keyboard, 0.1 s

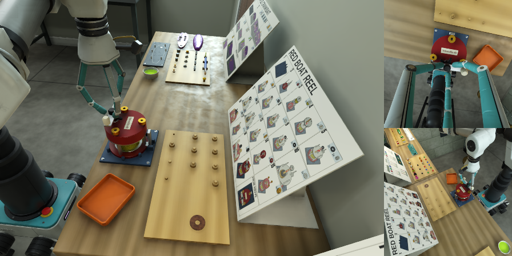R -187 391 478, 0 100 0, -39 0 -92, 26, tips 0 -19 199, 17 10 200, -16 10 199. Base. Camera 530, 4 68 73, 100 -6 0

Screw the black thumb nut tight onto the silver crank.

> x2 thumb 0 1 0 index -2 -1 0 middle 1 -1 0
